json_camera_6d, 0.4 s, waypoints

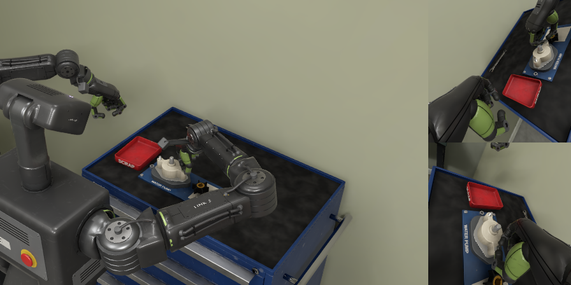R -90 81 1724, -5 81 58, -32 -56 76, 2, tips 18 35 106, 18 59 107, 7 44 64, -10 42 57, -22 41 52. L -324 -77 1777, -6 81 58, -91 20 -37, 11, tips 18 -29 106, 18 -65 108, 7 -44 74, -10 -40 66, -21 -39 59. Base. Camera 2111, 6 -80 -59
{"right": {"position": [-0.090, 0.081, 1.724], "rotation": [-0.947, 0.140, -0.288, -0.316, -0.563, 0.764], "gripper": 0.002, "thumb": [0.018, 0.035, 0.106], "index": [0.018, 0.059, 0.107], "middle": [0.007, 0.044, 0.064], "ring": [-0.010, 0.042, 0.057], "little": [-0.022, 0.041, 0.052]}, "left": {"position": [-0.324, -0.077, 1.777], "rotation": [0.414, 0.551, -0.725, -0.909, 0.201, -0.366], "gripper": 0.011, "thumb": [0.018, -0.029, 0.106], "index": [0.018, -0.065, 0.108], "middle": [0.007, -0.044, 0.074], "ring": [-0.010, -0.040, 0.066], "little": [-0.021, -0.039, 0.059]}, "base": [0.000, 0.000, 0.000]}

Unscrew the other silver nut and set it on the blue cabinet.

{"right": {"position": [-0.090, 0.083, 1.726], "rotation": [-0.949, 0.137, -0.285, -0.311, -0.569, 0.761], "gripper": 0.005, "thumb": [0.018, 0.031, 0.106], "index": [0.017, 0.063, 0.107], "middle": [0.007, 0.043, 0.065], "ring": [-0.010, 0.042, 0.058], "little": [-0.022, 0.041, 0.053]}, "left": {"position": [-0.324, -0.077, 1.777], "rotation": [0.413, 0.552, -0.724, -0.909, 0.201, -0.366], "gripper": 0.011, "thumb": [0.017, -0.029, 0.106], "index": [0.018, -0.065, 0.108], "middle": [0.007, -0.044, 0.075], "ring": [-0.010, -0.041, 0.065], "little": [-0.021, -0.039, 0.059]}, "base": [0.000, 0.000, 0.000]}
